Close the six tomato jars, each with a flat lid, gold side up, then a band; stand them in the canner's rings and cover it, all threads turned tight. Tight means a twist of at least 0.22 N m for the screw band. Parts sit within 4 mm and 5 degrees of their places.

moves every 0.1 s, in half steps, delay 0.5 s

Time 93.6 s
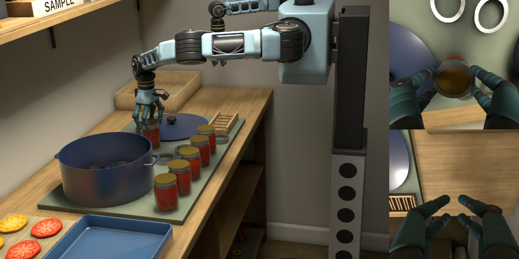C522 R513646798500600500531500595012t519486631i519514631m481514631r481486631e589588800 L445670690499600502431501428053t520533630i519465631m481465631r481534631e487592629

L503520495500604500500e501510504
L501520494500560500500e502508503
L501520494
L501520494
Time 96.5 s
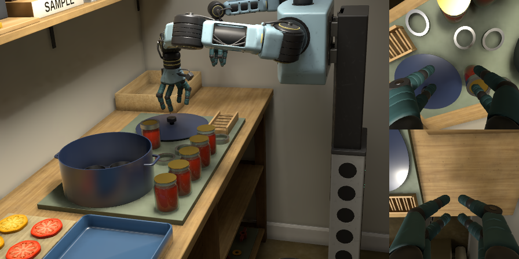C522 R513646798500600500531500595012t519486631i519514631m481514631r481486631e590588800 L474654693499600501458500409063t519540631i519460631m481460631r481540631e488576621

L582506507500360497500
L581506505500360497500
L581506505502364499500
L569504504502382499500e512478531
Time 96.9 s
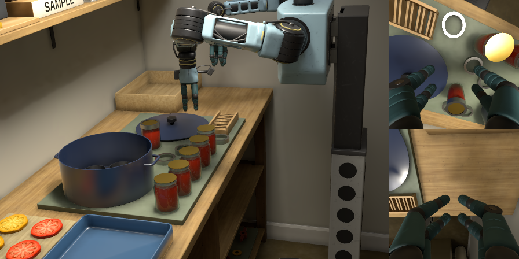C522 R513647798500600500531500595012t519486631i519514631m481514631r481486631e589588800 L485656694499600500525501403063t519540631i519460631m481460631r481540631e489572623

L555504502502404499500
L536502500499440498500
L517502499500468500500
L506500498
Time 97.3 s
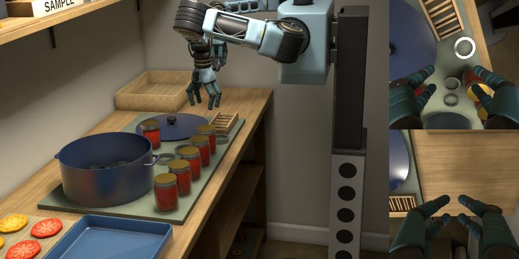C522 R513647798500600500531500595012t519486631i519514631m481514631r481486631e589588800 L498657696499600500586500450063t519540631i519460631m481460631r481540631e490568628

hold
hold
hold
L502530496t500502500i500498500m500498500r500502500
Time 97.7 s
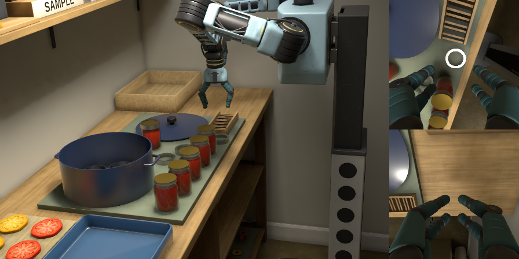C522 R513646798500600500531500595012t519486631i519514631m481514631r481486631e589588800 L507657696500600499600500498063t519540631i519460631m481460631r481540631e492565631

L502566496502500499500
L502602496
L502622496e491566540
L502626496e496568547
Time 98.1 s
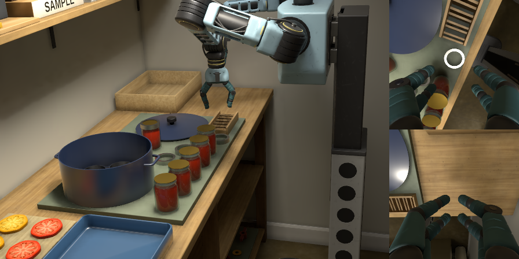C522 R513647798500600500531500595012t519486631i519514631m481514631r481486631e589588800 L507657696500600500600500501064t519540631i519460631m481460631r481540631e492565631

L502620496
L502594496
L502566496e497554512
L502536496
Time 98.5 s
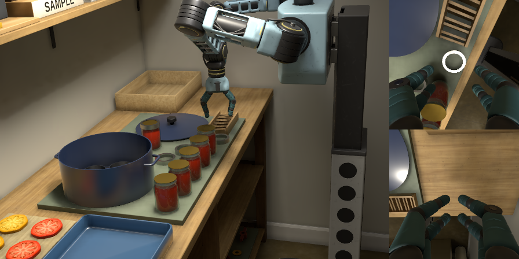C522 R513647798500600500531500595012t519486631i519514631m481514631r481486631e589588800 L507671696501600500600499501067t519541631i519459631m481458631r481541631e490573635

hold
hold
L502502499
L502500499
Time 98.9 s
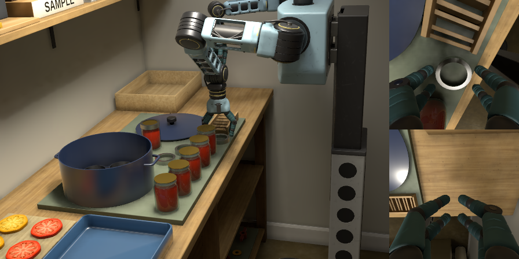C522 R513647798500600500531500595012t519486631i519514631m481514631r481486631e589588800 L507689696500600500600500501067t519542631i519458631m481458631r481541631e490583641

hold
Lt500488500i500512500m500512500r500487500
hold
Lt500488500i500512500m500512500
Lt500497499i500507499m500508499r500494499
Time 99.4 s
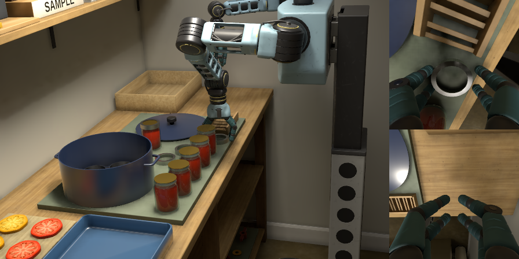C522 R513647798500600500531500595012t519486631i519514631m481514631r481486631e589588800 L507690696500600500600500501067t519542631i519458631m481458631r481541631e490585640

Lt500486497i500525495m500525495r500478495
Lt500476493i500539487m500539487r500464488
Lt500473492i500542485m500542485r500460485
hold
hold
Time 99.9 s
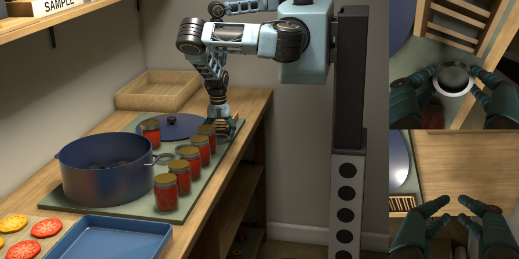C522 R513647798500600500531500595012t519486631i519514631m481514631r481486631e589588800 L507690696500600500600500501056t519535632i519462631m481462631r481535631e490585640

hold
L502480496
L501448494500498500500
L497408487500488500500
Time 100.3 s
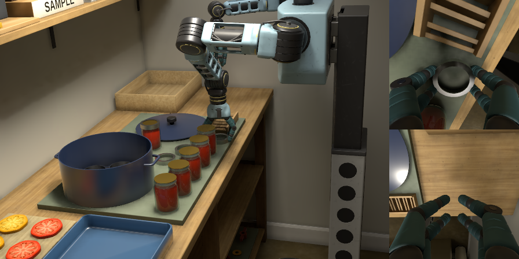C522 R513647798500600500531500595012t519486631i519514631m481514631r481486631e589588800 L507690696500600500600500501053t520534631i519464631m481464631r481534631e490585640

L490374475500474500500e500420442
L482360455500452500500e505410422
L473362434500426500500e510410400
L463390412499402498500e515426386
L456428397499382498500e518446381
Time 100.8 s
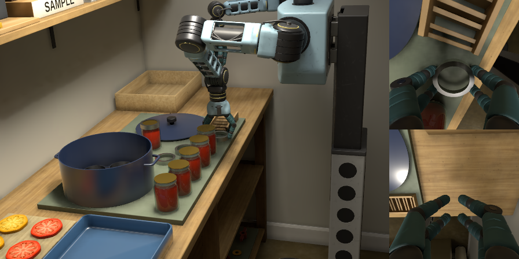C522 R513647798500600500531500595012t519486631i519514631m481514631r481486631e589588800 L507683696500600500600500503053t520534631i519464631m481464631r481534631e489581638

L457464394499380498500e520468393
L462484407499392498500e519482411
L474494431499422498500
L486498460497454500500
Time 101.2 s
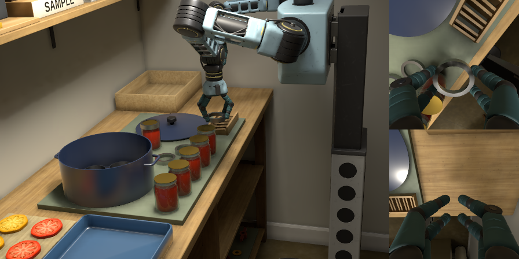C522 R513647798500600500531500595012t519486631i519514631m481514631r481486631e589588800 L503662687500600501593500537053t520534630i519464631m481464631r481534631e490566622

hold
hold
L500500497
hold
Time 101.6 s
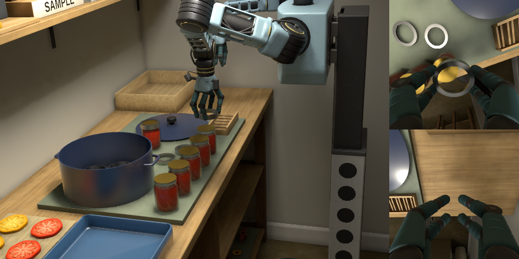C522 R513646798500600500531500595012t519486631i519514631m481514631r481486631e589588800 L496657671500600501552499585053t520534630i519464631m481464631r481534631e493562606

hold
hold
L500500497
L500500497
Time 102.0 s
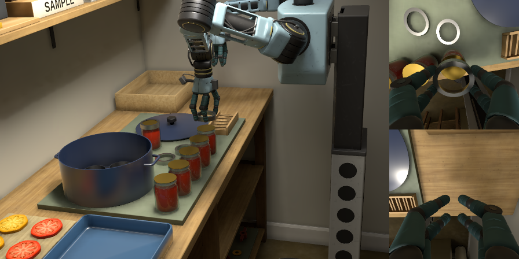C522 R513647798500600500531500595012t519486631i519514631m481514631r481486631e589588800 L495657670500600500548500588053t520534630i519464631m481464631r481534631e494561605

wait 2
L500520497t499469489i501549478m501549478r501453478
L500540497t499467488i501550476m501550476r501451476e485532507
L500556497i501551476m501551476r501451476e479548506
L502556499i501551476m501551476r501451476e479556499
L503544498i501551476m501551476r501451476e483550495
L503532498501508502500e488546492
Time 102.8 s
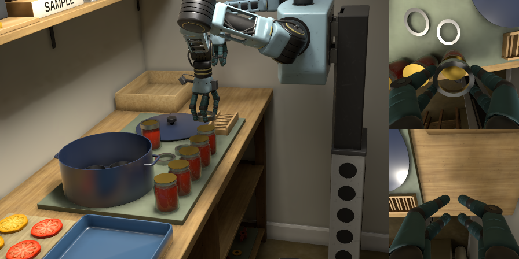C522 R513647798500600500531500595012t519486631i519514631m481514631r481486631e589588800 L495658670500600500548500588053t520533630i519464631m481464631r481534631e494562605

L503518498501546502500e492546483
L502512496500588500500e494534487
L502512496502622499500e497524492
L502512496502638499500i501551475m501551475r501452476e498510501
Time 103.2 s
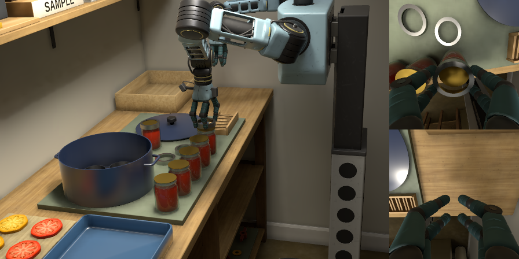C522 R513647798500600500531500595012t519486631i519514631m481514631r481486631e589588800 L495666670500600500548500588052t520533630i519464631m481464631r481533631e491570606

L502514496502644499500
L502514496500646500500i501551475m501551476r501452476
L502514496500646500500e498506504
L500514497499646498500e497506505
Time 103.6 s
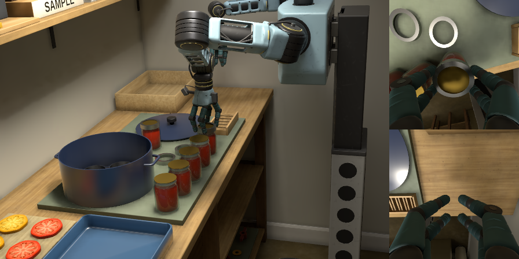C522 R513646798500600500531500595012t519486631i519514631m481514631r481486631e589588800 L495668670500600500577500564052t520533630i519464631m481464631r481533631e490575604

L500514497499646498500e498502507
L500514497499646498500e498502507
L500514497499646498500e498502507
L500514497499646498500e498504507
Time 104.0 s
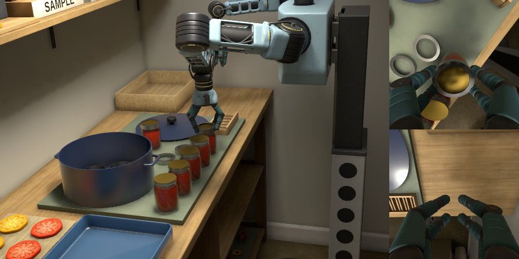C522 R513646798500600500531500595012t519486631i519514631m481514631r481486631e589588800 L495668670500600500600500499052t520533630i519464631m481464631r481533631e490575604

L500514497499646498500e498504507
L500514497499646498500e497510502
L502514499499646498500e495524494
L502514499499646498500e495524494
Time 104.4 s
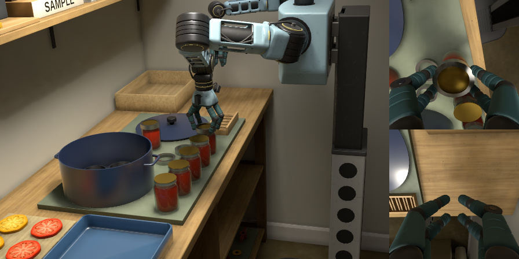C522 R513646798500600500531500595012t519486631i519514631m481514631r481486631e589588800 L495668670499600500560500420052t520533630i519465631m481464631r481533631e490575604

L502514499499646498500e496518498
L502514499498646501500e497508502
L502514499498644501500e498502507
L502514499498644501500e497500510
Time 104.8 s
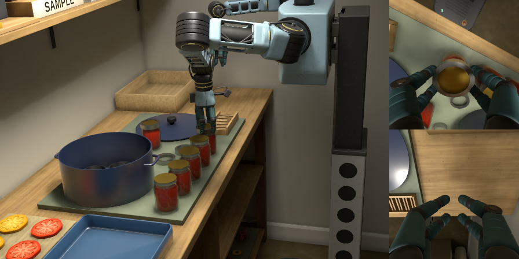C522 R513646798500600500531500595012t519486631i519514631m481514631r481486631e589588800 L495669670499600500483500401052t520533630i519465631m481465631r481533631e490575604

L503514498497646500500e497500510
L503514498497646500500e497500512
L503514498498646501500e497500510
L503514498500646500500e498500507
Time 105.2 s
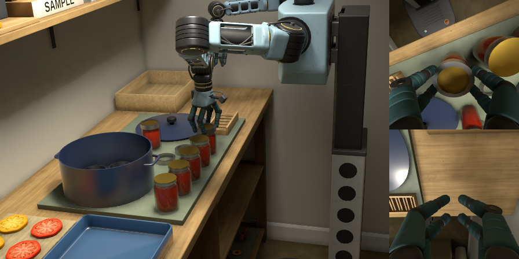C522 R513646798500600500531500595012t519486631i519514631m481514631r481486631e589588800 L495669670499600500417500444052t520533630i519465631m481465631r481533631e489577603

L503514498500646500500e498502507
L503514498500646500500e498502507
L503510498501646502500e499500508
L503508498501638502500
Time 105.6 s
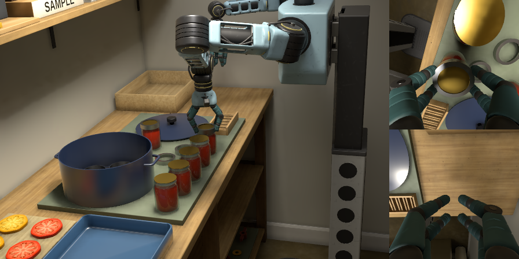C522 R513646798500600500531500595012t519486631i519514631m481514631r481486631e589588800 L495669670500600500401500512052t520533630i519465631m481465631r481533631e489576604

L503508498501600502500
L502508496501556502500
hold
hold
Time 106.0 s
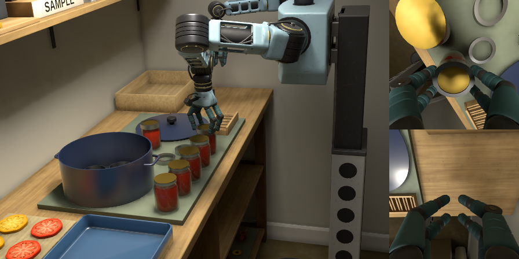C522 R513646798500600500531500595012t519486631i519514631m481514631r481486631e589588800 L495669670500600500441500581052t520533630i519465631m481465631r481533631e489575604

L502508496500502500500
hold
hold
hold
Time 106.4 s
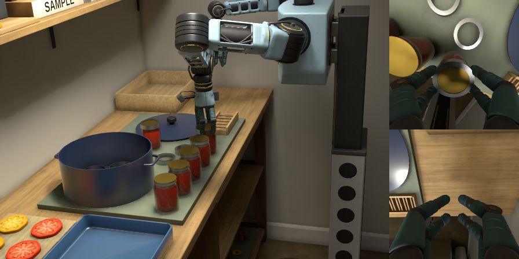C522 R513646798500600500531500595012t519486631i519514631m481514631r481486631e589588800 L495669670500600500490500600052t520533630i519465631m481465631r481533631e489575604

L502504496t499482496i500528493m500528493r500473492
L502500496t500501500i500499500m500500499r500501500
Lt500502500i500498500m500498500r500502500
L502500496501494502500t500504500i500496500m500496500r500504500
L502494496501458502500t500503500i500496500m500496500r500503500
L502488496500416500500i500497500e502494496
L502486496502382499500i500499500m500499500e503492498
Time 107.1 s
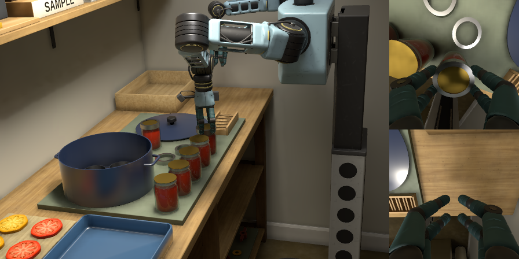C522 R513647798500600500531500595012t519486631i519514631m481514631r481486631e589588800 L495669670500600500491500600056t520535630i519463631m481463631r481535630e489575604

L503488498502368499500
L502490499500364500500
L502494499500362500500
L500496497500362500500t500501500r500501500e500498503
